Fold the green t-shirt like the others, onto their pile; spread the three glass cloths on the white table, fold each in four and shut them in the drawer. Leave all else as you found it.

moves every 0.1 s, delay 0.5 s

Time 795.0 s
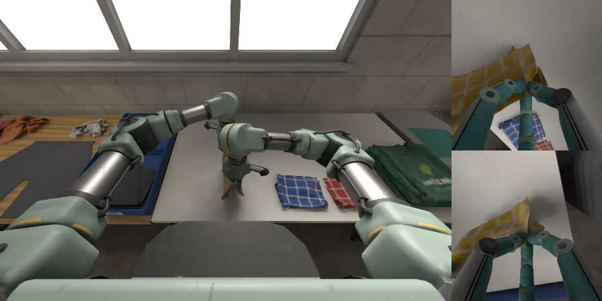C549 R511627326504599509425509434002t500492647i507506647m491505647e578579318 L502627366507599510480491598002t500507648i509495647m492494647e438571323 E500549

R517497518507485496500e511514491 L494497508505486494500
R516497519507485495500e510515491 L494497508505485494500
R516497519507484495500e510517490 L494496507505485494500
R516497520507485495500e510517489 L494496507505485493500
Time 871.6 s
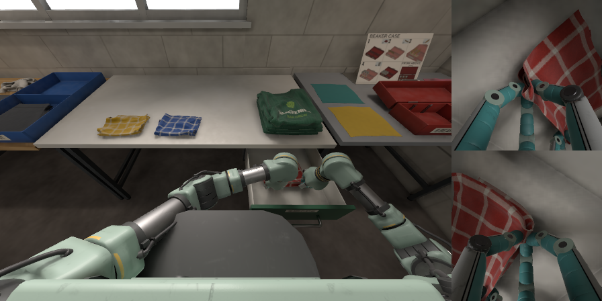C548 R591659337500597526500526403000t500486645i505503644m496501646e619611258 L552659337508596526499474597001t500513646i502497646m493496646e480605300 E500549

R500499497t500511493i487493489m514493487 L499499497t500488492i486509486m515508487
R500499496t500494499i508505499m491506498 L499499496t500506499i509496498m494496498
R499499495t500485501i520511502m479513501 L498498495t500516501i523488501m482489501
R499498495t500483502i522512503m477515502 L498498495t500518502i525487502m480488503
R499498495t500488502i516509503m483511503 L499498495i519490502m485491503
R499498495t500496501i506504501m493504501 L500499495t500504500i507496500m494496501
R499498495 L500499495m498499500
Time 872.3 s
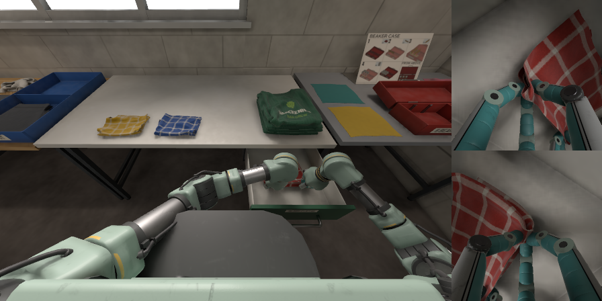C548 R591659336500597525500525403001t500486645i506504644m496502645e620611258 L553659336508596526499474597002t500514645i503497645m493496645e480605300 E500549

R499498495 L499499494
R499498496 L499498494
R499499496 L499498495
R499499496 L499498495
